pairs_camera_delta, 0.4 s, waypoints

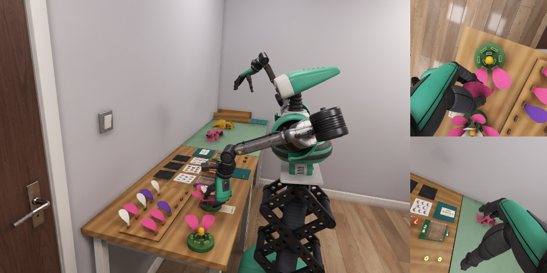R 242 -298 1706, -5 95 30, -83 -21 51, 96, tips 15 -12 123, 21 106 124, 4 106 125, -13 107 122, -28 104 102. L 6 243 1038, -54 45 71, -37 -89 29, 0, tips 15 -40 124, 23 -53 125, 6 -52 125, -10 -42 56, -22 -41 51. Base. Camera 695, 5 -95 -30

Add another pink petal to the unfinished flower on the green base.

R: position x=+0 y=+0 z=+0 | L: position x=+27 y=+18 z=-26 rotation rx=+6.5 ry=-29.3 rz=-13.1 thumb thumb_x=+1 thumb_y=-8 thumb_z=-3 index index_x=-1 index_y=+3 index_z=-1 middle middle_x=-1 middle_y=+3 middle_z=-1 ring ring_x=+0 ring_y=+0 ring_z=+0 little little_x=+1 little_y=+1 little_z=+1 | base forward=+0 left=+0 turn_left=+0.0
